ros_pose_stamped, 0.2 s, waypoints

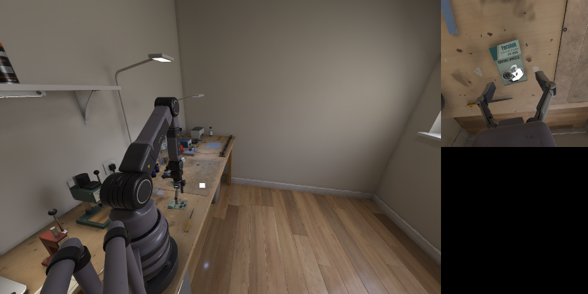R 199 244 51, 0 0 -100, 60 80 0, 76. Camera 31 -422 605, 51 78 -37, 84 -55 0
pose: {position: {x: 0.1986, y: 0.2440, z: 0.0506}, orientation: {x: 0.319, y: 0.948, z: 0.000, w: 0.000}}
gripper: {position: 0.0760}

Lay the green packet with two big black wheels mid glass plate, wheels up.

pose: {position: {x: 0.2000, y: 0.2371, z: 0.0306}, orientation: {x: 0.316, y: 0.949, z: 0.000, w: 0.000}}
